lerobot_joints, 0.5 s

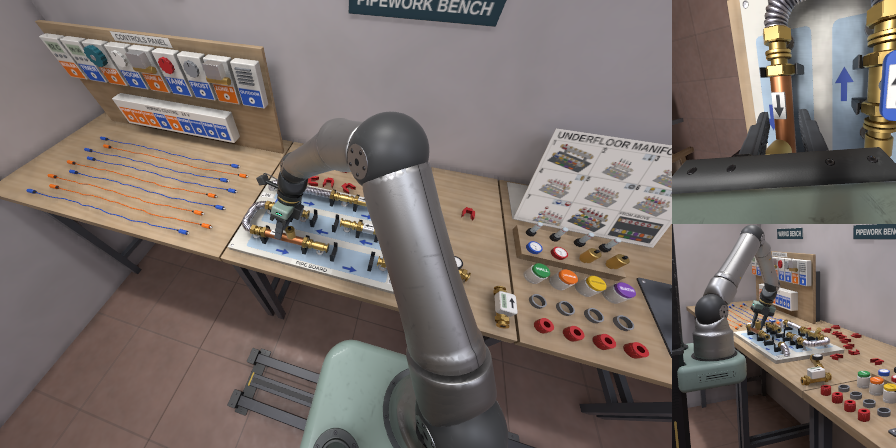R joints -36 44 12 91 17 50 126, 380 451 72, -30 22 -93, 95 0 -31, 35. Torso joints 526. Base. Camera 3 170 708, 57 16 -81, 27 -96 0
{"j1.pos": -36.2, "j2.pos": 44.3, "j3.pos": 12.1, "j4.pos": 90.8, "j5.pos": 17.3, "j6.pos": 50.5, "j7.pos": 125.7, "grip.pos": 32, "t1.pos": 526.0, "forward.pos": 0.0, "left.pos": 0.0, "turn_left.pos": 0.0}

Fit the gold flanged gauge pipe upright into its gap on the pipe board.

{"j1.pos": -35.9, "j2.pos": 39.2, "j3.pos": 11.5, "j4.pos": 91.3, "j5.pos": 17.1, "j6.pos": 55.3, "j7.pos": 126.9, "grip.pos": 40, "t1.pos": 526.1, "forward.pos": 0.0, "left.pos": 0.0, "turn_left.pos": 0.0}
